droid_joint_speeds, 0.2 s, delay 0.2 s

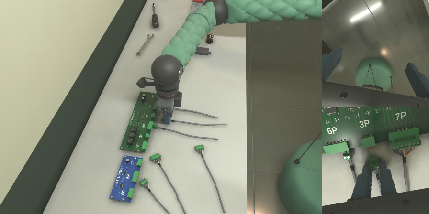R joints 65 56 -61 97 -103 99 -101, 807 -412 814, 0 0 -100, -68 -73 0, 15. L joints 76 38 -58 108 86 -116 66, 733 155 993, 0 0 -100, 0 -100 0, 110. Torso joints 531. Camera 1154 99 1532, -36 -58 -73, -83 55 -2

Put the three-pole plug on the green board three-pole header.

[0.04, 0.00, 0.02, 0.01, 0.03, 0.06, 0.05, 1.00, 0.00, 0.00, 0.00, 0.00, 0.00, 0.00, 0.00, 0.00, -0.001]
